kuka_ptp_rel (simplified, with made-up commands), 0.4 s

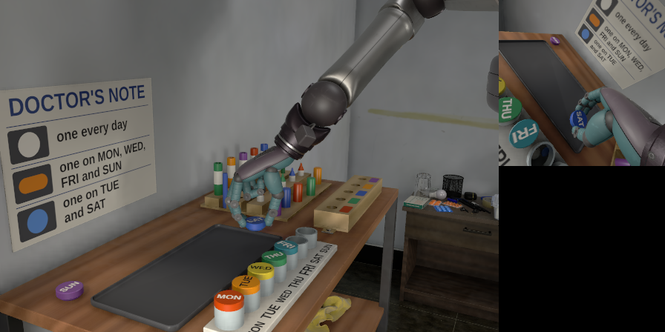R joints 61 88 53 112 30 -38 -99, 509 -45 63, 0 0 -100, 99 11 0, 30, tips 15 24 124, 25 68 125, 6 69 125, -10 41 57, -22 41 52. Torso joints 803. Base. Camera 320 747 362, 24 -94 -24, -97 -25 0

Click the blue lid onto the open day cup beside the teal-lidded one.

PTP_REL {A1 4.49, A2 3.81, A3 -1.89, A4 8.49, A5 -7.81, A6 -8.68, A7 4.34}
GRIP(14.6)
SET_little({little_x -0.5, little_y 1.3, little_z -1.1})
SET_torso({t1 1.4})
